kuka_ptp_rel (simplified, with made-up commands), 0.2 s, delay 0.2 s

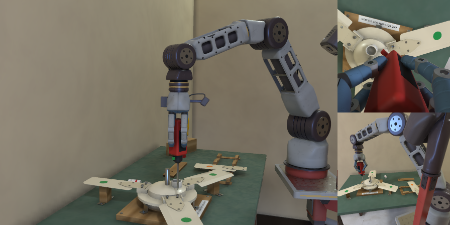R joints -39 32 77 1 70 -54, 788 397 1048, 1 2 -100, -5 100 2, 17, tips 19 -16 144, 18 18 145, -18 18 145, -18 -18 145. Torso joints 365. Base. Camera 702 1385 1264, 11 -99 -13, -99 -11 0

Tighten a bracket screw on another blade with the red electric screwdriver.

PTP_REL {A1 -0.19, A2 0.07, A3 1.02, A4 -0.33, A5 -1.51, A6 0.28}
GRIP(2.4)
